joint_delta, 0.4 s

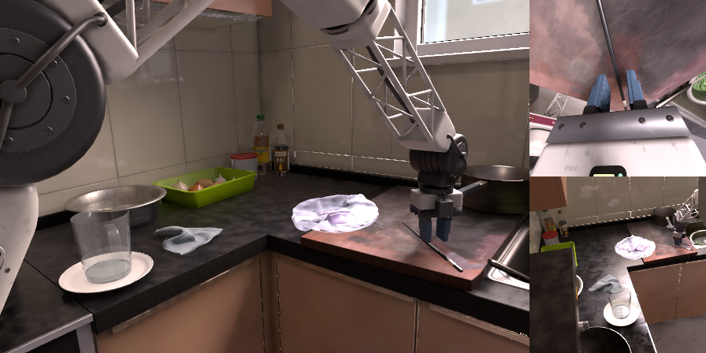R joints 7 30 16 85 0 50 -52, 964 -112 60, 0 0 -100, 71 -70 0, 28. Camera 92 -402 413, 71 66 -23, 67 -74 -5

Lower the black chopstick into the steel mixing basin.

R500508506500500485500500
